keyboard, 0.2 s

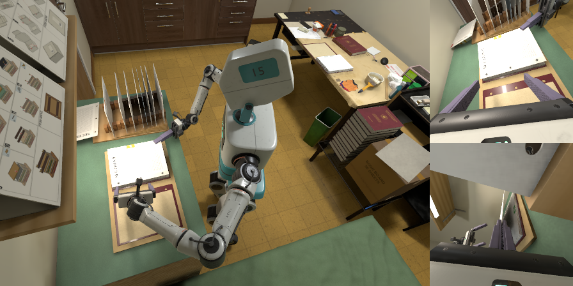R -200 1087 776, -72 4 -69, -4 99 11, 2. L -252 1030 468, -29 71 64, 95 16 26, 128. Base. Camera 1151, 9 80 59, 99 -12 0

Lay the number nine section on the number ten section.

R> f1 i1 x1
